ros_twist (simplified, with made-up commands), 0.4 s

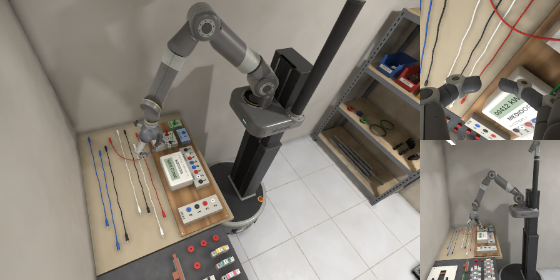R 602 -29 993, 19 19 -96, -84 -47 -26, 25, tips 0 -25 158, 30 122 159, 0 23 160, -30 115 165. Base. Camera 697 678 1952, -34 -55 -76, -91 40 11

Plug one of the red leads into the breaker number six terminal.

twist: {linear: {x: 0.000, y: -0.036, z: 0.080}, angular: {x: 0.00, y: 0.00, z: 0.00}}
gripper: {position: 0.025}
thumb: {thumb_x: 0.000, thumb_y: 0.000, thumb_z: 0.000}
index: {index_x: 0.000, index_y: 0.000, index_z: 0.000}
middle: {middle_x: 0.000, middle_y: 0.000, middle_z: 0.000}
ring: {ring_x: 0.000, ring_y: 0.013, ring_z: -0.009}
cmd_vel: {linear: {x: 0.000, y: 0.000}, angular: {z: 0.000}}
